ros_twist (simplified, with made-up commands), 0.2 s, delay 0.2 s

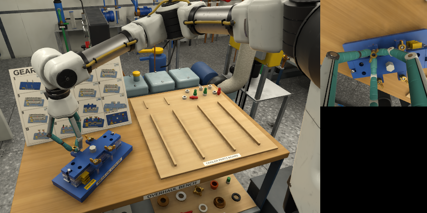R 583 -293 950, 0 0 -100, -90 -43 0, 11, tips 0 -13 199, 11 6 200, -9 6 199. Base. Camera 244 213 1483, 9 -82 -56, -99 -12 1

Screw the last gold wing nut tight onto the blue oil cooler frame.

twist: {linear: {x: 0.001, y: 0.001, z: -0.013}, angular: {x: 0.01, y: 0.00, z: -0.66}}
gripper: {position: 0.000}
thumb: {thumb_x: 0.000, thumb_y: 0.000, thumb_z: 0.000}
index: {index_x: 0.000, index_y: 0.000, index_z: 0.000}
middle: {middle_x: 0.000, middle_y: 0.000, middle_z: 0.000}
cmd_vel: {linear: {x: 0.000, y: 0.000}, angular: {z: 0.00}}
